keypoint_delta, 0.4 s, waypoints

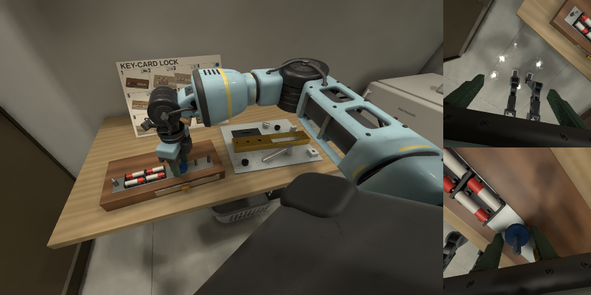R -129 388 328, -1 100 1, 19 -1 98, 50. L -292 166 22, 0 100 0, 76 0 65, 110. Base. Head -40 43. Camera 449, 0 69 73, 100 0 0

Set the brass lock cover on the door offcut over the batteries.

R499475500501500500503500500 L500500500 B500500500
